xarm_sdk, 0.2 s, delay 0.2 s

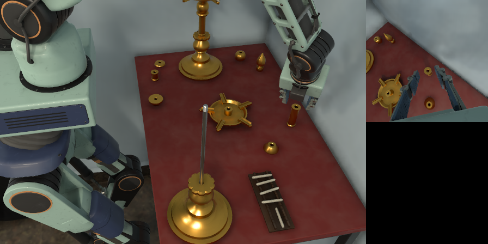R 612 0 827, 28 41 -87, 82 -57 0, 49. Base. Camera 193 -650 1466, 12 69 -71, 99 -17 0
arm.set_servo_cartesian([611.9, 0.4, 827.3, -179.8, -29.8, 55.3])
arm.set_gripper_position(303)
base.move(0.0, 0.0, 0.0)

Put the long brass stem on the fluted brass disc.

arm.set_servo_cartesian([621.1, 10.3, 790.4, -179.9, -29.8, 55.2])
base.move(0.0, -0.1, 0.0)
